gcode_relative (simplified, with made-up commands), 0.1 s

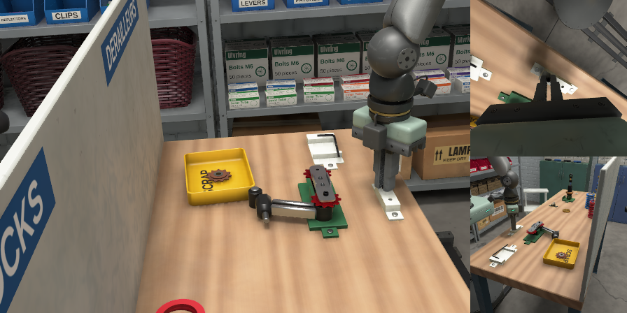R 410 -22 29, 0 0 -100, -62 79 0, 7. Camera 662 826 529, 0 -89 -46, -100 4 -6

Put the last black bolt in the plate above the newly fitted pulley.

G91 G1 X0.0 Y0.0 Z5.0 A0.0 B0.0 C0.0 S0.4
